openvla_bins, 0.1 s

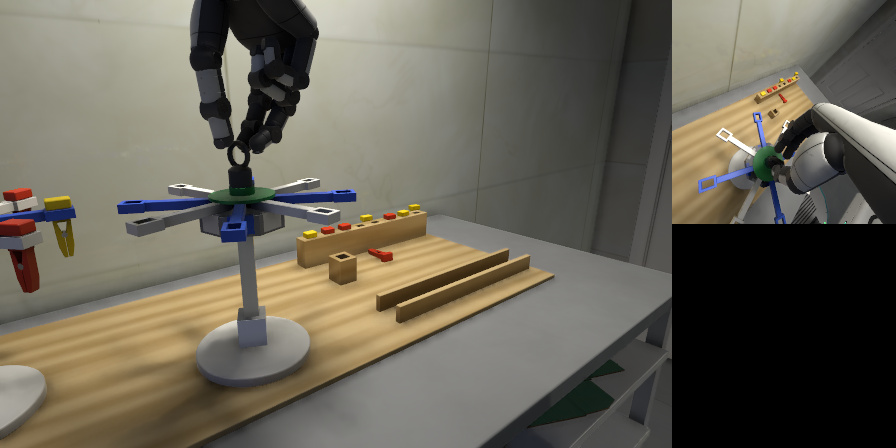R -111 -104 480, -10 99 12, 57 -4 82, 21, tips 20 45 176, 33 88 178, 10 87 178, -14 58 87, -31 56 81. Base. Camera 329, -2 -96 -29

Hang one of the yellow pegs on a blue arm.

128 119 125 128 128 128 37 128 128 128 128 128 128 128 128 128 128 128 128 128 128 127 128 128 128
